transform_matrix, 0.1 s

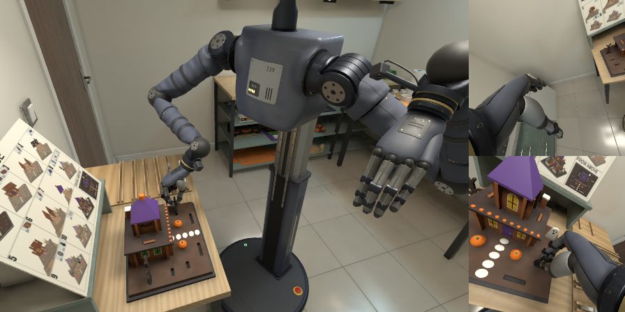R 382 -143 75, 11 17 -98, 87 -49 1, 2, tips 15 37 124, 23 53 125, 6 55 125, -10 43 56, -22 42 51. L 288 426 448, 0 0 -100, -100 0 0, 96, tips 15 12 123, 21 -106 124, 4 -106 125, -13 -107 122, -28 -104 102. Base. Camera 720 514 731, -58 -61 -54, -73 68 3
right matrix: 0.478 0.872 0.107 0.382 0.856 -0.490 0.166 -0.143 0.197 0.012 -0.980 0.075; gripper: 0.002; thumb: 0.015 0.037 0.124; index: 0.023 0.053 0.125; middle: 0.006 0.055 0.125; ring: -0.010 0.043 0.056; little: -0.022 0.042 0.051
left matrix: 0.000 -1.000 -0.001 0.288 -1.000 0.000 -0.001 0.426 0.001 0.001 -1.000 0.448; gripper: 0.096; thumb: 0.015 0.012 0.123; index: 0.021 -0.106 0.124; middle: 0.004 -0.106 0.125; ring: -0.013 -0.107 0.122; little: -0.028 -0.104 0.102
base: 0.000 0.000 0.000

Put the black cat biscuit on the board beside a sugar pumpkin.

right matrix: 0.480 0.871 0.106 0.382 0.853 -0.492 0.173 -0.143 0.203 0.007 -0.979 0.070; gripper: 0.000; thumb: 0.018 0.049 0.120; index: 0.021 0.045 0.122; middle: 0.005 0.050 0.122
left matrix: 0.000 -1.000 0.000 0.288 -1.000 0.000 -0.001 0.426 0.001 0.000 -1.000 0.448
